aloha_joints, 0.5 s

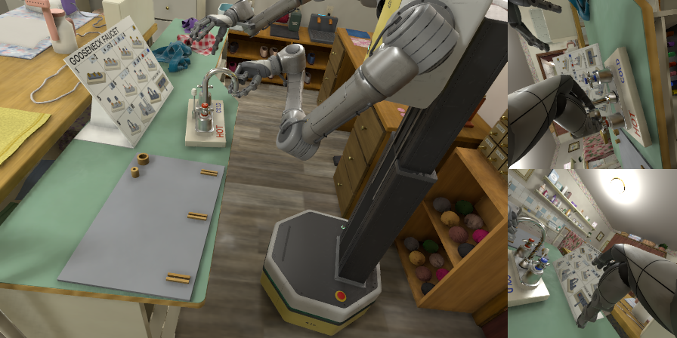R joints 58 66 -87 87 21 31 52, 698 -210 1031, 27 55 -79, 35 70 62, 104, tips 9 -10 133, 25 112 135, 6 113 135, -11 113 131. L joints 29 -2 -67 95 -46 -113 11, 512 0 978, 31 83 -47, -94 35 0, 12, tips 15 -31 134, 17 -68 135, 7 -49 67, -11 -47 60. Torso joints 816. Base. Camera 273 934 1479, 11 -75 -66, -96 -25 12
[0.508, -0.037, -1.170, 1.654, -0.800, -1.977, 0.188, 0.11, 0.015, -0.031, 0.134, 0.017, -0.068, 0.135, 0.007, -0.049, 0.067, -0.011, -0.047, 0.060, 1.020, 1.146, -1.512, 1.516, 0.361, 0.542, 0.908, 1.00, 0.009, -0.010, 0.133, 0.025, 0.112, 0.135, 0.006, 0.113, 0.135, -0.011, 0.113, 0.131, 0.816, 0.000, 0.000, 0.000]

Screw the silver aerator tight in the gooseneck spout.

[0.466, 0.268, -1.287, 2.031, -0.652, -1.588, 0.030, 0.19, 0.014, -0.024, 0.134, 0.016, -0.075, 0.135, 0.007, -0.047, 0.070, -0.011, -0.046, 0.063, 1.022, 1.144, -1.513, 1.516, 0.361, 0.540, 0.909, 1.00, 0.009, -0.010, 0.133, 0.025, 0.112, 0.135, 0.007, 0.113, 0.135, -0.011, 0.113, 0.131, 0.816, 0.000, 0.000, 0.000]
